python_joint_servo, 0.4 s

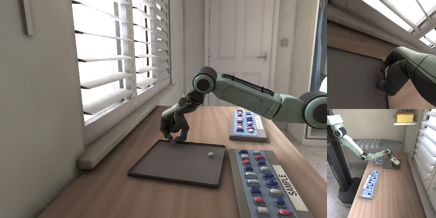R joints -6 31 81 -20 -80 31, 765 25 20, 0 0 -100, 89 -45 0, 3, tips 22 38 129, 25 67 130, 8 52 82, -13 49 73. Torso joints 533. Base. Camera 534 831 333, 31 -93 -22, -95 -31 -3
arm.servo_j([-0.111, 0.535, 1.418, -0.342, -1.401, 0.545])
arm.gripper.move(0.003)
arm.move_thumb(0.022, 0.038, 0.129)
arm.move_index(0.025, 0.067, 0.130)
arm.move_middle(0.008, 0.052, 0.082)
arm.move_ring(-0.013, 0.049, 0.073)
torso.move(0.533)
base.move(0.000, 0.000, 0.000)

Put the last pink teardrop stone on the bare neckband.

arm.servo_j([-0.147, 0.512, 1.487, -0.410, -1.489, 0.650])
arm.gripper.move(0.000)
arm.move_thumb(0.022, 0.041, 0.127)
arm.move_index(0.024, 0.065, 0.129)
arm.move_middle(0.008, 0.053, 0.081)
arm.move_ring(-0.013, 0.049, 0.072)
